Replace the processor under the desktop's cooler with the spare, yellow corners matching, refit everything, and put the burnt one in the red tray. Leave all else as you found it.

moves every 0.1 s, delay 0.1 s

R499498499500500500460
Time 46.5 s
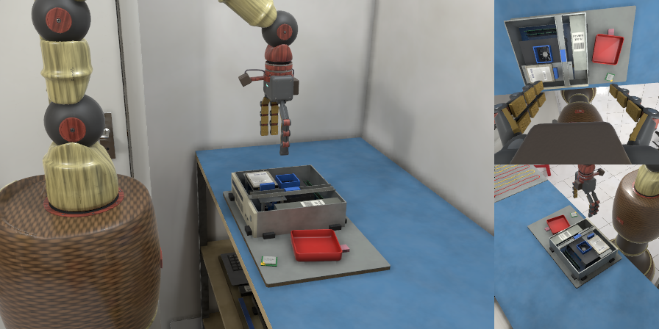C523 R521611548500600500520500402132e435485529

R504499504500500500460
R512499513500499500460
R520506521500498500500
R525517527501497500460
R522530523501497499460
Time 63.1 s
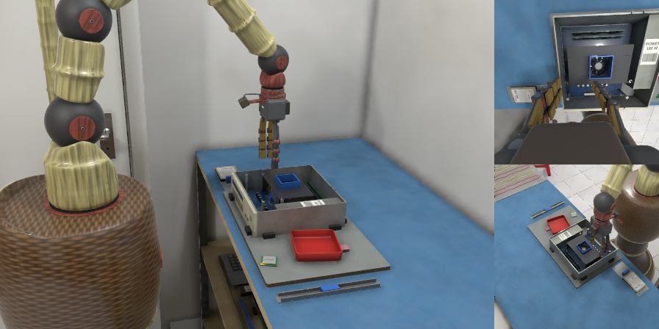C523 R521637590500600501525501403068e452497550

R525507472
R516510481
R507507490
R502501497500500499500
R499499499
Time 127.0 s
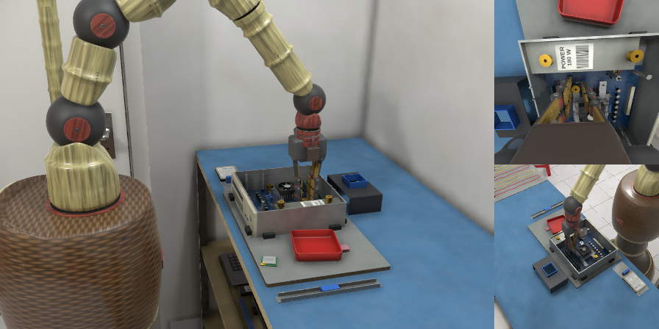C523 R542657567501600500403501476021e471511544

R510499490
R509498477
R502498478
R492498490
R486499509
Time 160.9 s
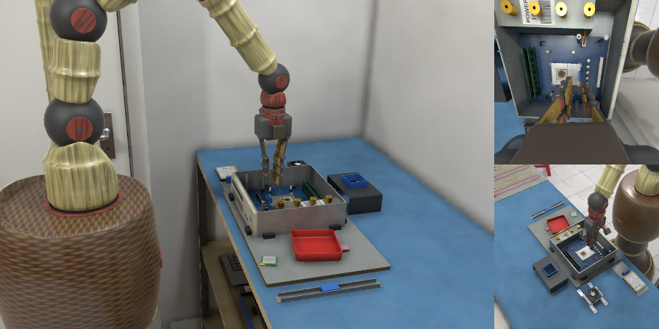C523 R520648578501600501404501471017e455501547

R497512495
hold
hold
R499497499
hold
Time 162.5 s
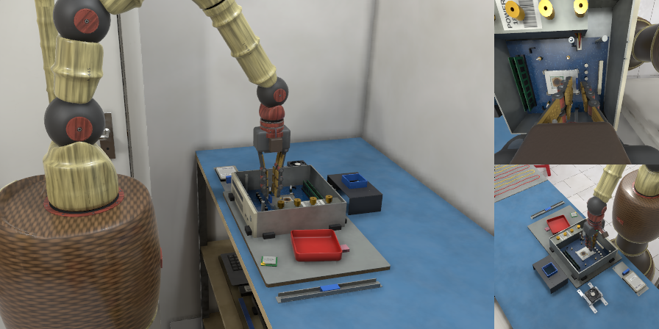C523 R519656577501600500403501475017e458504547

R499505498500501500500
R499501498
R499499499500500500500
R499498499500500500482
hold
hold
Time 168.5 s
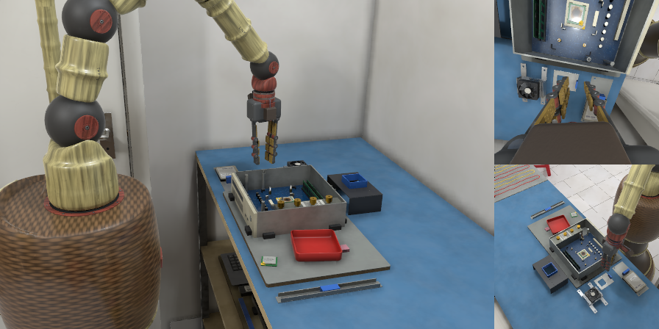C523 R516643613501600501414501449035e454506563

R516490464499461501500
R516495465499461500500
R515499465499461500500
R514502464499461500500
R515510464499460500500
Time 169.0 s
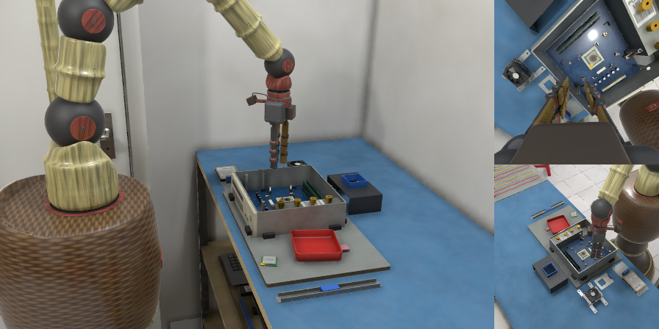C523 R525640594500600501469501405035e456502553

R515518464500461499500
R512528471500469499500
R507533482499480499500
R503527492499490500500
R500514497
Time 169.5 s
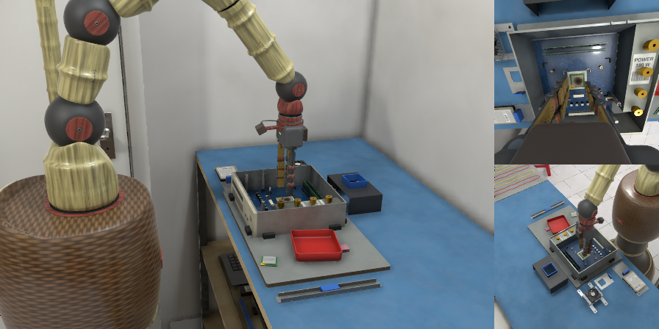C523 R531654580500600500523500403035e464507549

R499504499
R498501499500500499500
R499500499
hold
hold
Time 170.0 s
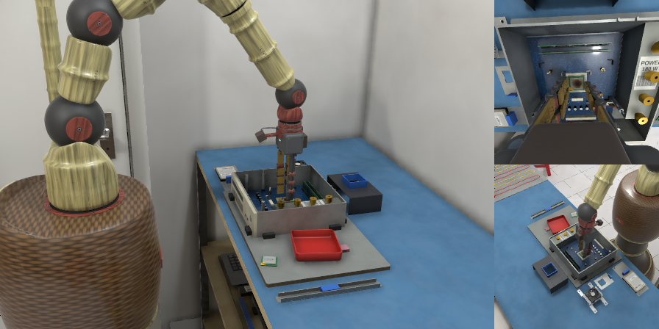C523 R531657580500600500525500403035e466510550

hold
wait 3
R498498498
hold
hold
R499504499
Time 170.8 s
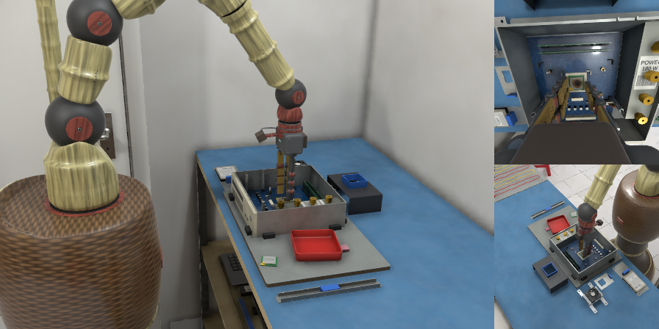C523 R531657580500600500524500403035e466510550

R499508499
R499509499
R500506499
R499503499
hold
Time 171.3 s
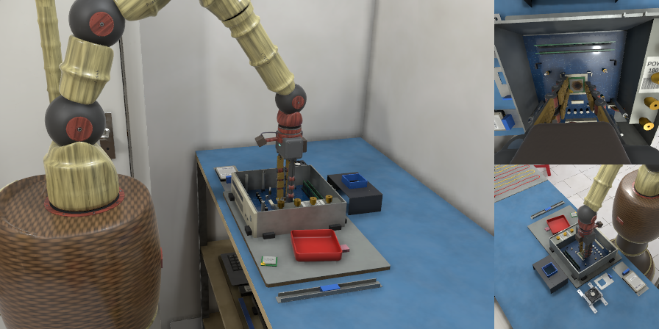C523 R531660580500600500525500403035e468511551

R499502499500500500496
hold
R499502498500500499493
hold
hold
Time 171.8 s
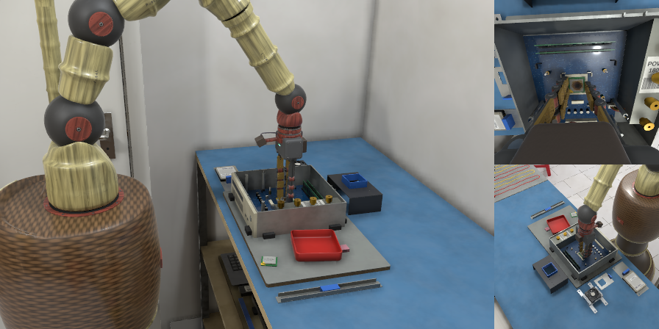C523 R531660580501600501524500403034e468512551

R499502498
hold
hold
R499502498500499500500
hold
hold
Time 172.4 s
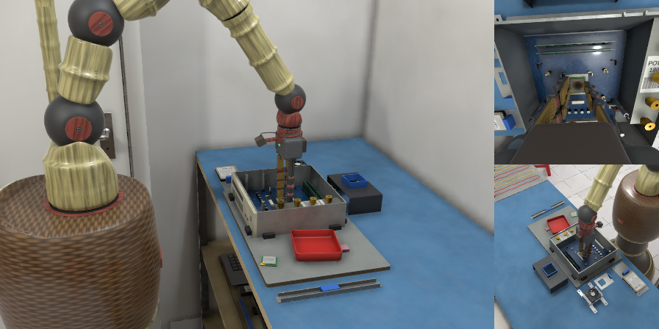C523 R531660580501600501524500403031e468511551

hold
R499500499
R499497499
R499493498
R499489498
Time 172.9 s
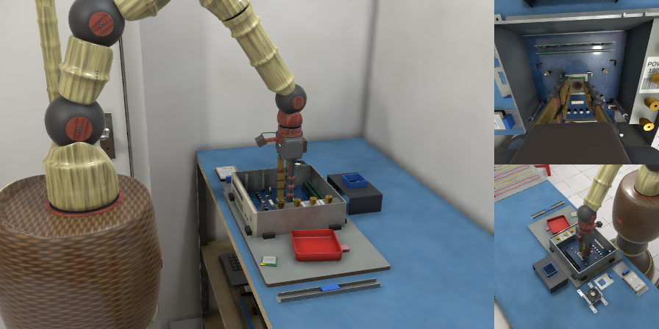C523 R531660580500600501525500403029e468511551

R499486499
R499482498
R500471493500501500500
R502463485
R505465471500503500500
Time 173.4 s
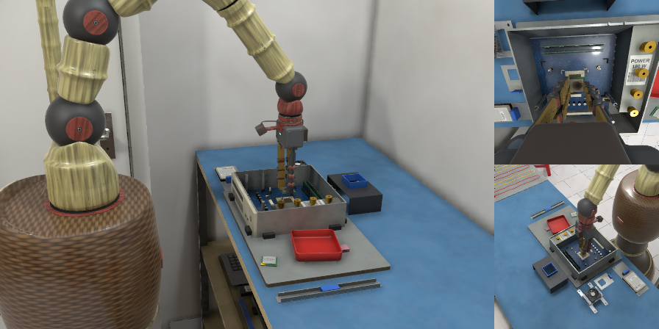C523 R531650578501600501524500403029e464507548

R508474457500504500500
R511485449500505500500
R512493446500505500500
R511498445499505501500
R511500445499505500500
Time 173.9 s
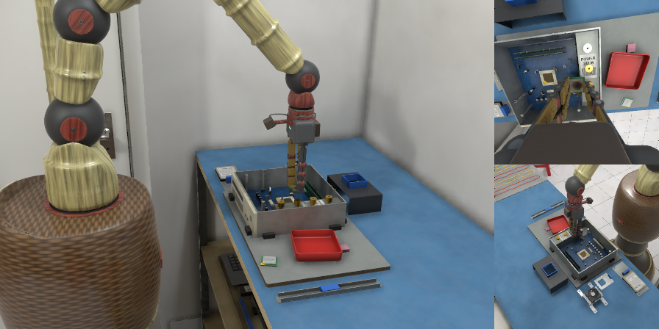C523 R537640554501600501516501401029e460500536

R511503445499505500500
R510507445499505500500
R510516449499505500500
R508523456499504500500
R505527471
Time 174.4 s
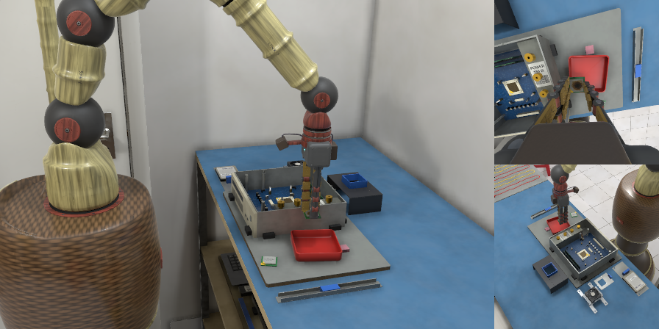C523 R543645526500600501507501400029e465503524

R503525485499501499500
R500516495499501499500
hold
hold
hold
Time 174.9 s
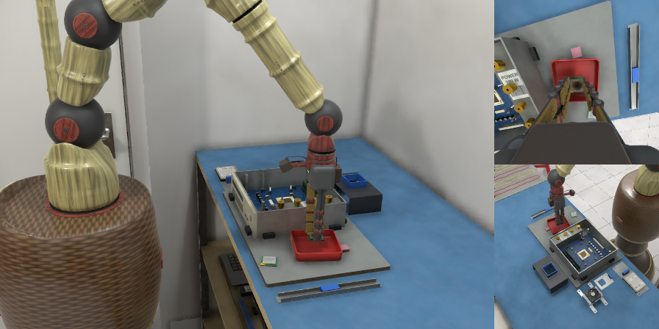C523 R544654520501600501505501400029e471508521

R499499500
hold
R500499501
R500499501
R499499501
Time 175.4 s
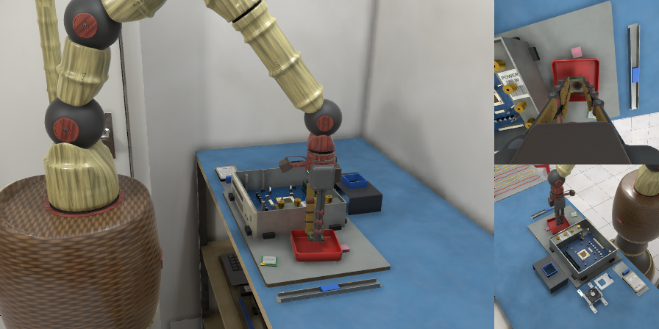C523 R544654520501600500505500400029e471508521

hold
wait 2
R499500500500499500500
R499502500500498500500
R499508499
R499513499
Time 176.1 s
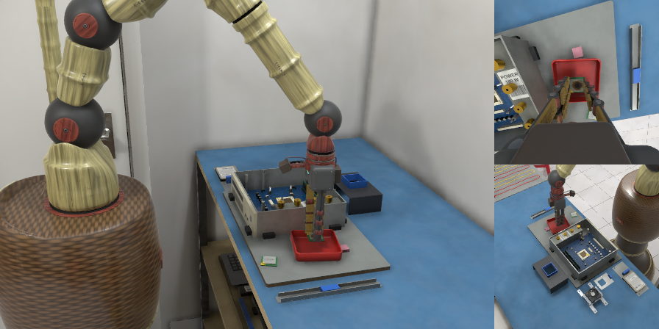C523 R544655520501600500507500400029e472509521

R499514500
R499511500
R498508500
R498505500
R498502500
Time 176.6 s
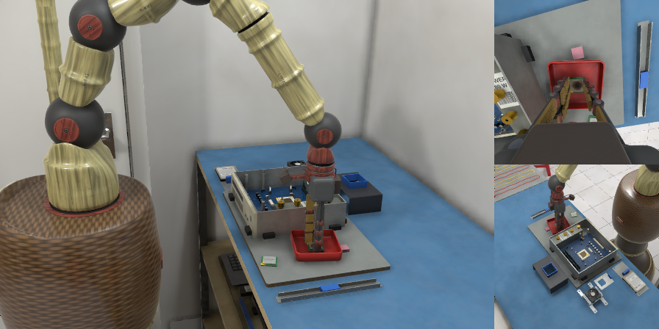C523 R545662520501600500507500400029e476513521

hold
hold
R499499500
hold
hold
hold
R499498500
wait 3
R499498500500500500505
hold
hold
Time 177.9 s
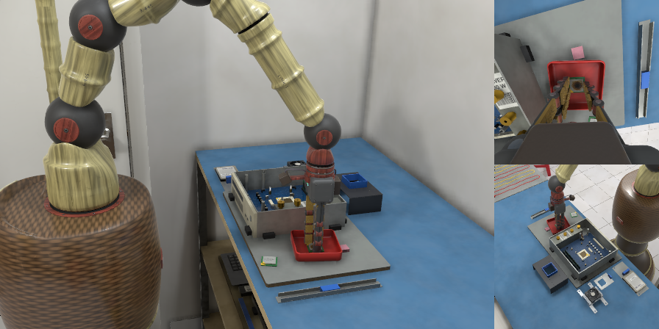C523 R545662520501600500507500400029e476513521

hold
hold
hold
R499497500
R498488500
R497478499
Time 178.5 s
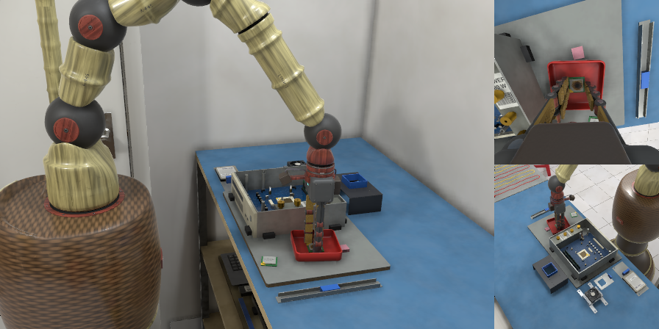C523 R545662520500600500507500400035e476513521

R494470497
R488469494500502500500
R475477489500504500500
R463490483500506500500
R457500480500507500500
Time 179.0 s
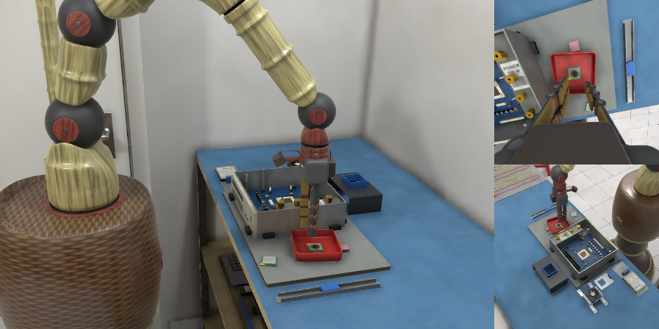C523 R539650518501600500504500400035e465504520

R458506480500507501500
R463513483500507501500
R470519486500506501500
R480521491
R489519495
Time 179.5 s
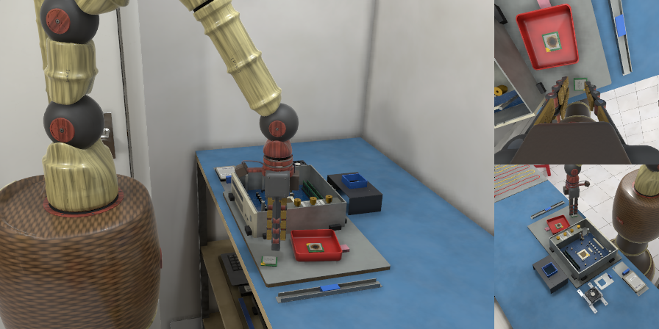C523 R519655508501600501492501400035e457501515

R495511499499501500500
hold
hold
hold
hold
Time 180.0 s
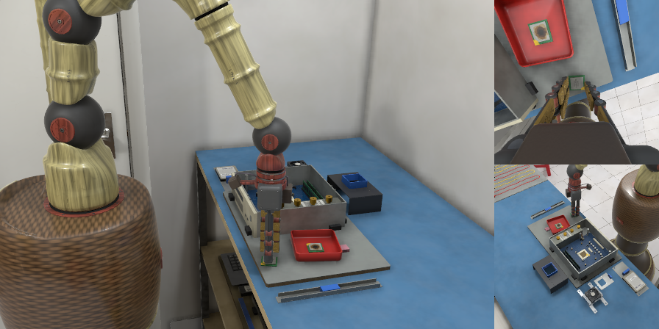C523 R516660507501600500490500400035e459503515

R500499500500499500500
R500500499500498500500
R500501499500496500500
R499504500
R499507500
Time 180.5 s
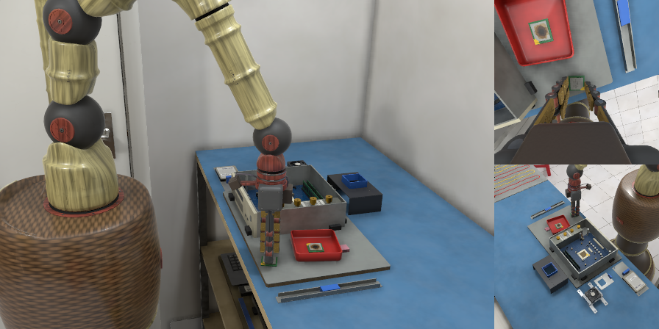C523 R516661507500600500493500400035e460504514

R499507500
R499505500
hold
R499502500501500500497
R499502500501500500497
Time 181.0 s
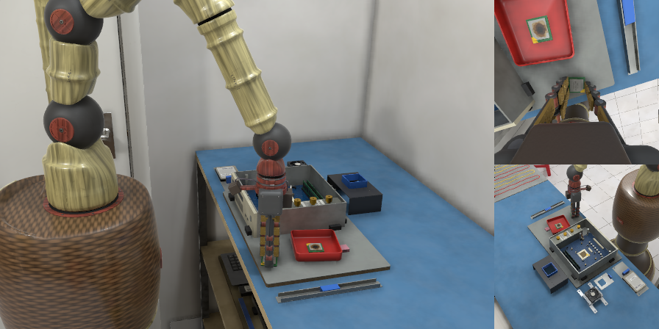C523 R516663507501600500494500400035e462505514

R499502500500500500500
hold
hold
hold
R499502500500500500496
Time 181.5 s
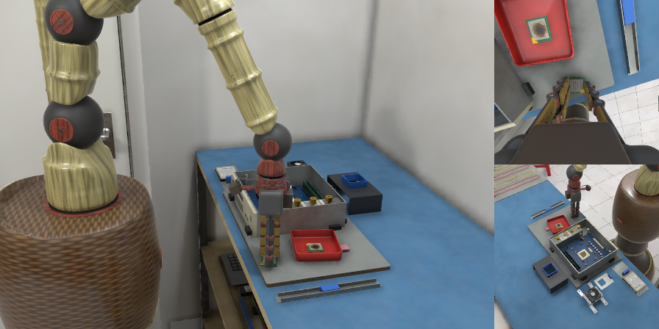C523 R516663506500600500494500400032e462505514

hold
hold
hold
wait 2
R498499500
R499493501
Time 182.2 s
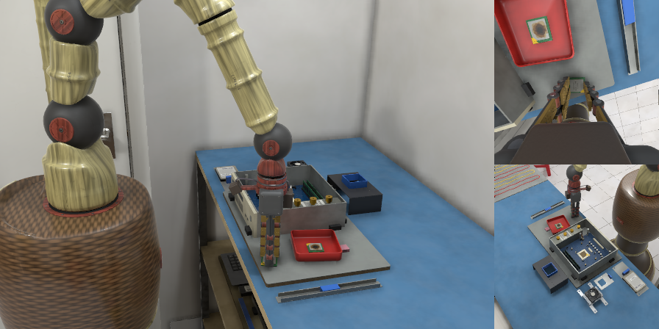C523 R516663507500600500494500400030e462505514

R499478504500502500500
R501463510500505499500
R503458521500510500500
R505460532500515500500
R508468541500520500500
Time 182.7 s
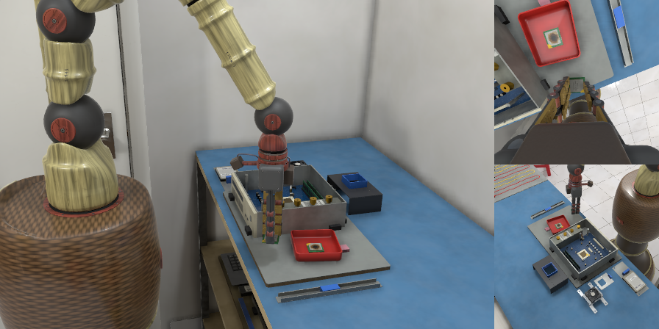C523 R517649513501600500483500401029e453498517

R510476546501523501500
R510482549501525501500
R510486551501526500500
R510490552501526500500
R510492552501526500500
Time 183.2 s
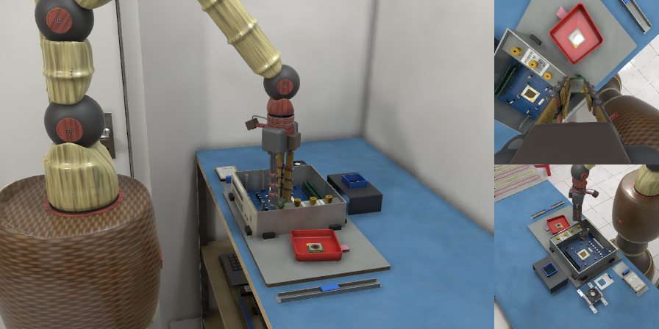C523 R523638539501600499443500418029e449495527

R511494552501526500500
R510497552501526500500
R511500551501526500500
R510505549501526500500
R509519543502522499500
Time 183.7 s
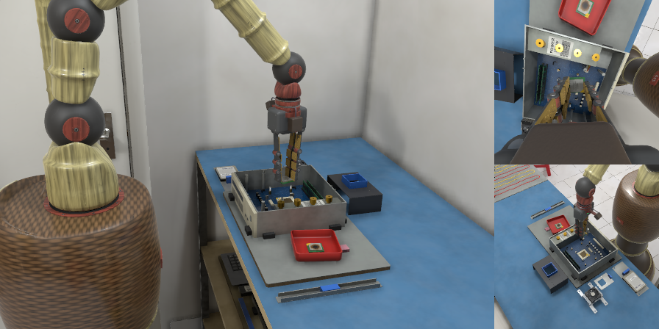C523 R529637567500600499411500454029e454497539

R507532534502517499500
R504538520501511500500
R501536508501506500500
R499526502
R499514499
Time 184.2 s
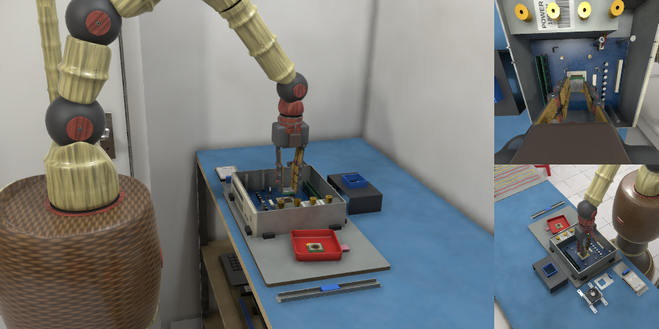C523 R531654580500600500403500475029e465507549

R499506499
R499504499
R499502499
R500500499
hold
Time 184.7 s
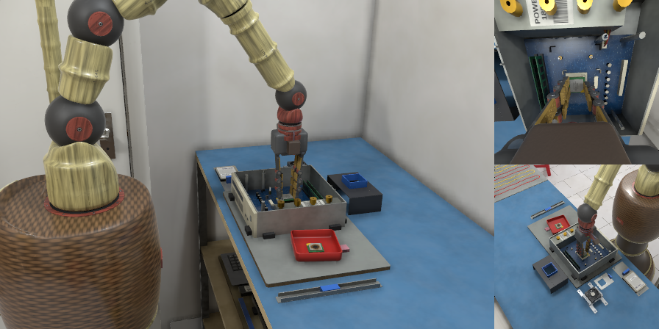C523 R531658580500600500403500475029e467510550

hold
hold
hold
R499498498
hold
hold
hold
R499498499
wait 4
R499502499
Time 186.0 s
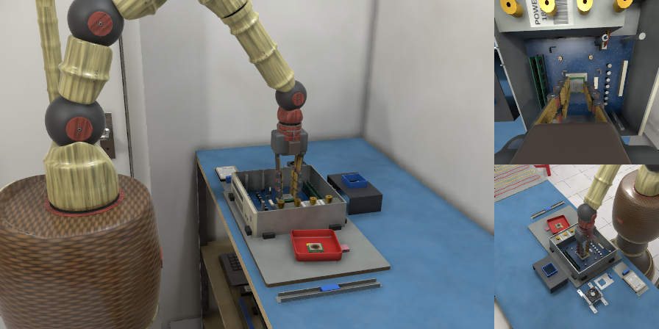C523 R531658580500600500403500475029e467510550

R499505499
R499506499
R500504499
hold
hold
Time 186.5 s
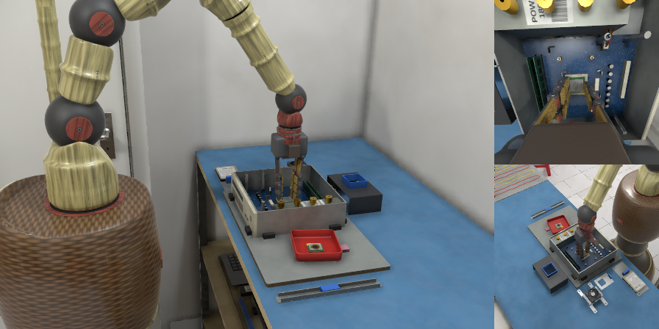C523 R531660580501600500403501475029e468511551

R499498499
hold
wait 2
R499498499500500500504
hold
hold
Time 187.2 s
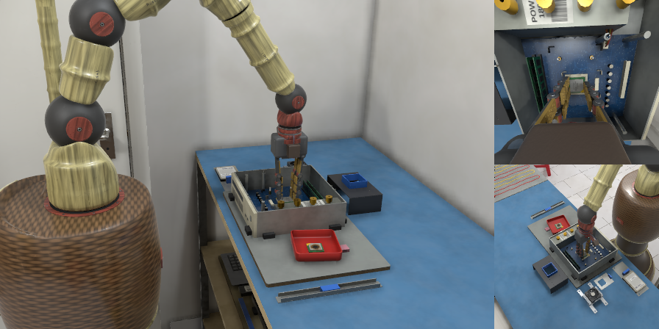C523 R531660580500600500403500475029e468511551

hold
hold
hold
R500495499
R499486499
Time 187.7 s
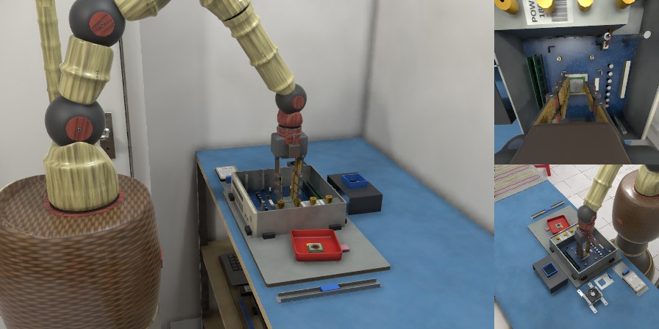C523 R531660580500600500403500475034e468511551

R498474501500500499483
R496463505
R491460514
R485466529
R480476541
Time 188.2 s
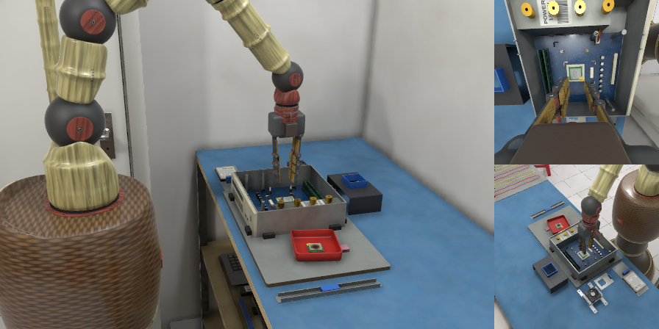C523 R529644584502600500403502475030e460504549

R478486548
R477497549
R477507548
R478517543
R482529535
